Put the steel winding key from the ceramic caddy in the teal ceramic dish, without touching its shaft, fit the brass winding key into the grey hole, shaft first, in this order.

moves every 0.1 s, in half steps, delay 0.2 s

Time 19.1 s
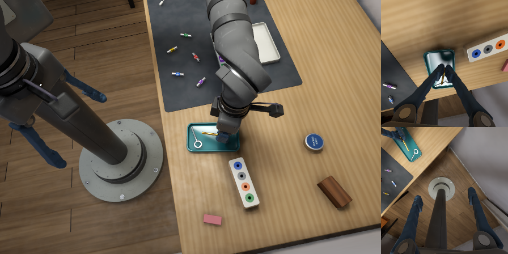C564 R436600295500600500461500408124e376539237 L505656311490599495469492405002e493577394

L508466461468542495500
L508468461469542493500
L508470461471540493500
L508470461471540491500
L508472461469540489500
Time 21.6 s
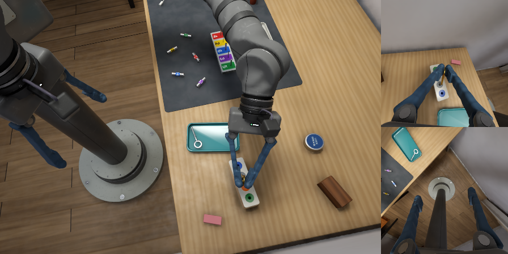C564 R436600295500600500461500408124e376539237 L514641275487566426401497516002e490592399

hold
hold
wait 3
L502504504510500497500
L503510508519502496500
L503514512529502495500
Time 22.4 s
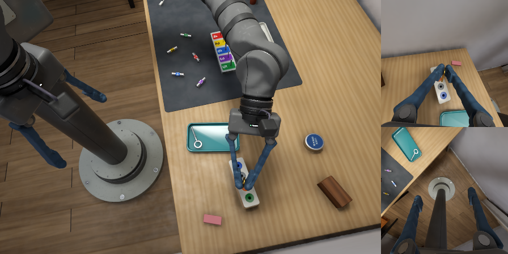C564 R436600295500600500461500408124e376539237 L514641274487565425402500517002e489592399

L505516513531500495500
L503514510525500497500
L501512506
L502510504
L500508502
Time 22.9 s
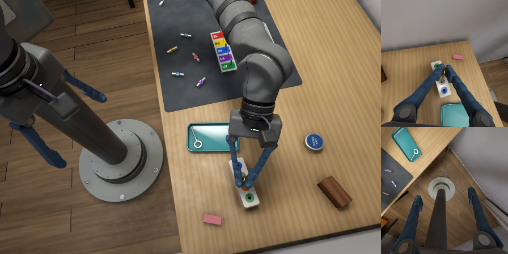C564 R436600295500600500461500408124e376539237 L514643276488576436402500518002e491587395

L500506498
L498506496
L499506494
L499506494498500500500
L500504500484500502500
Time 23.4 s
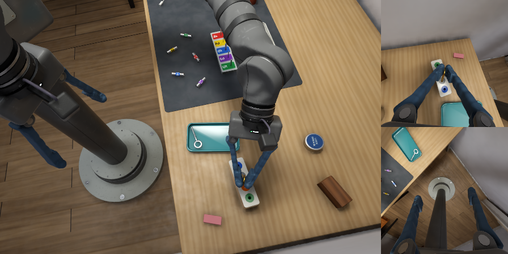C564 R436600295500600500461500408124e376539237 L514644276488577438402500518002e491587394

L501498508469500505500
L502496516457500507500
L506492523451500509500
L505494525451500509500
L506496523455500509500
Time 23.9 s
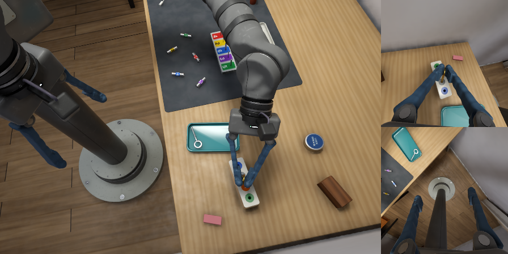C564 R436600295500600500461500408124e376539237 L514644277487568428402500518002e490591399

L506498519467498507500
L505500511479498504500
hold
L502500502496500500500
hold
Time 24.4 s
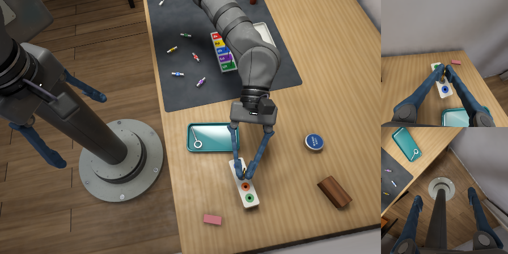C564 R436600295500600500461500408124e376539237 L515644280484548414402500518002e485602409

hold
hold
L500508504496500502500
L501516506492500503500
L501524506
L500528504
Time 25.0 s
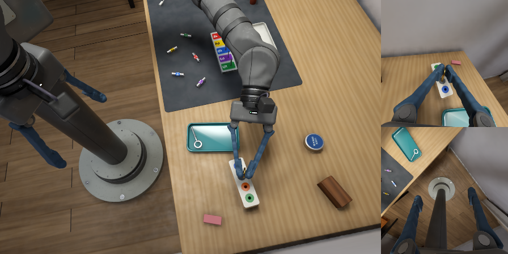C564 R436600295500600500461500408124e376539237 L515644281484547413402500518002e484603409

L500528502
L500524502498498500500
hold
L500508500
hold
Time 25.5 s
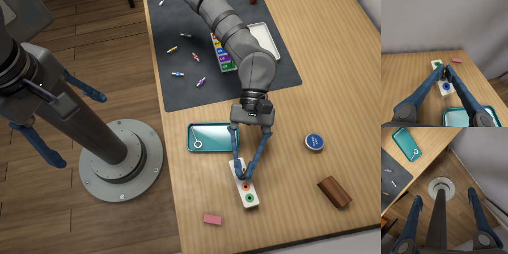C564 R436600295500600500461500408124e376539237 L515649281483543411402499518002e482607409

hold
L500504500500500500524
hold
hold
hold
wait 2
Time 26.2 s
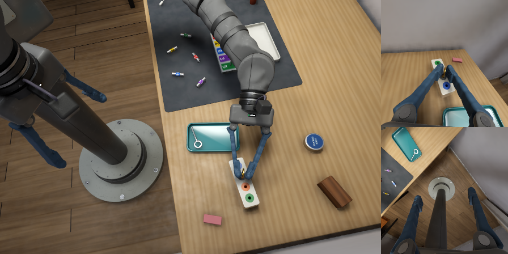C564 R436600295500600500461500408124e376539237 L515650282484543411402499517018e482608409

L500496500500500500510
L500490500
L500478500500502500519
L500464502
L502444504500500500528
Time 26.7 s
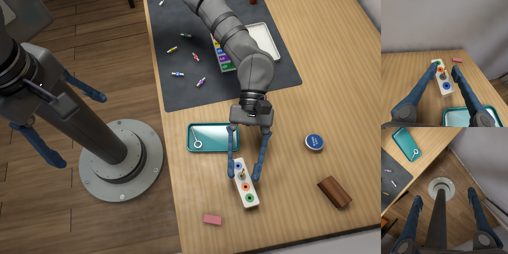C564 R436600295500600500461500408124e376539237 L515649282484543411402499517045e482608409

L503424510
L504408517500500500515
L504400523
L503406525
L502424520
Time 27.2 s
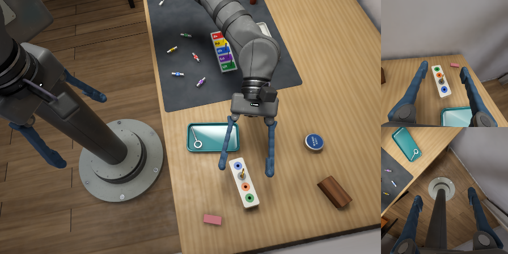C564 R436600295500600500461500408124e376539237 L516637283484543411402500517090e484603412

L501448514
hold
hold
hold
hold
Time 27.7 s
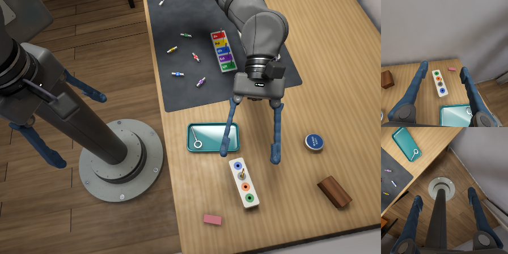C564 R436600295500600500461500408124e376539237 L516625286484543411402500518090e486596417

hold
hold
hold
hold
hold
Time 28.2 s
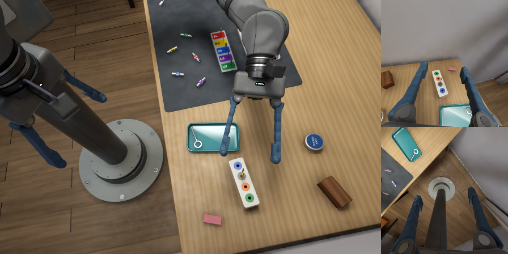C564 R436600295500600500461500408124e376539237 L516625286484543411402500518090e486596417

hold
hold
hold
hold
hold
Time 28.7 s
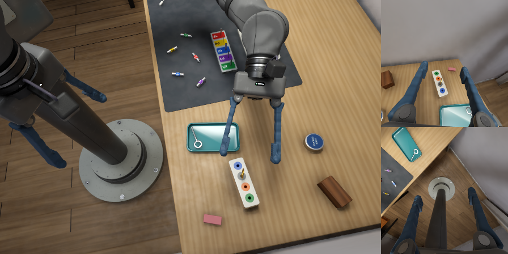C564 R436600295500600500461500408124e376539237 L516625286484543411402500518090e486596417

done
